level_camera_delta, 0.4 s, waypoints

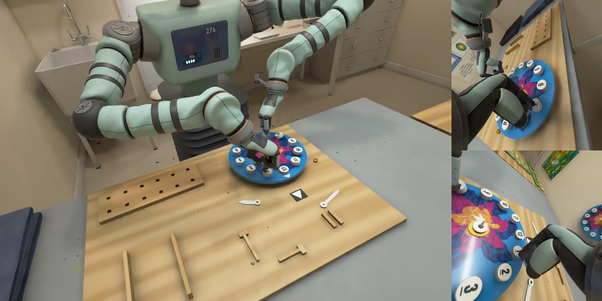R 56 419 438, 0 100 0, 96 0 -28, 0, tips 18 37 68, 15 38 104, 5 36 63. L 81 421 610, 0 100 0, 44 0 90, 0, tips 18 -37 68, 15 -39 104, 5 -37 63. Base. Camera 480, -7 62 78, 99 10 0

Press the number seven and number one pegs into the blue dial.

R500504499500499500500t500501501i499504501m500500500 L500505501501500500500t501499501i500498500m500500500 B500500500
